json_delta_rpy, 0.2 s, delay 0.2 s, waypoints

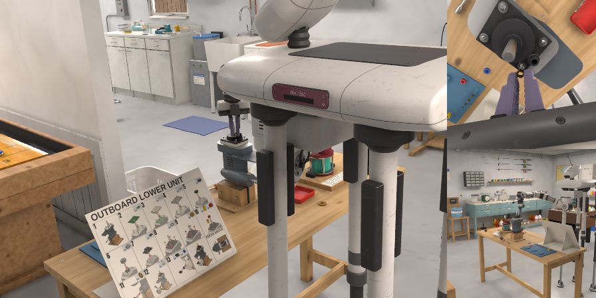R 713 -261 301, 0 0 -100, -57 -82 0, 9. Base. Camera -610 892 858, 73 -60 -33, -65 -75 -7

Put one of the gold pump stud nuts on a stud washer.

{"arm": {"position": {"x": -0.9, "y": 0.2, "z": -3.9}, "rotation": {"roll": 0.0, "pitch": 0.0, "yaw": 0.7}, "grip": 0.06}, "base": {"forward": 0.0, "left": 0.2, "turn_left": 0.0}}
